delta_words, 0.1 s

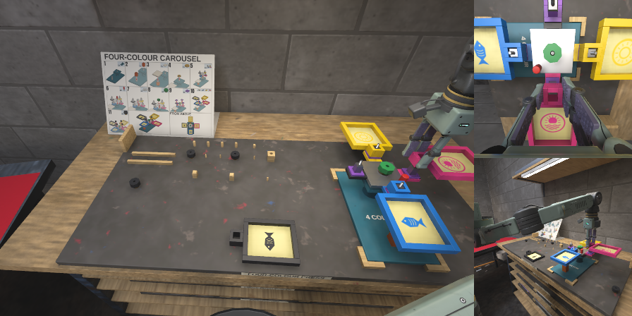R 447 380 417, 0 100 0, 5 0 100, 31. Base. Camera 553, 0 68 73, 100 0 0

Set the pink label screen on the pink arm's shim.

R down 11 tipaway 0 close 31 B500500500
